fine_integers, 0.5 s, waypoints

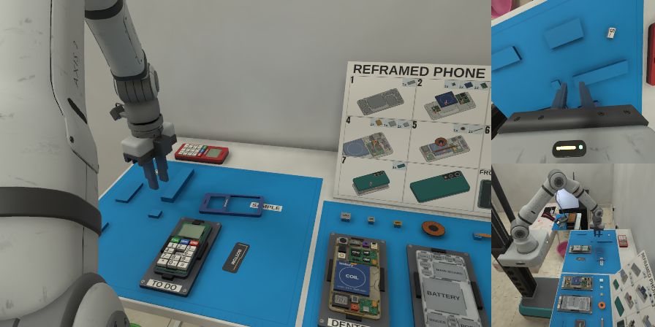R 568 233 61, -1 0 -100, 97 -22 0, 23. Camera 0 -168 518, 80 27 -54, 29 -96 -6
56791,23284,6140,-24558,-19554,76,2258

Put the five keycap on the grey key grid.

67035,30968,4934,-26498,-16810,-47,2258
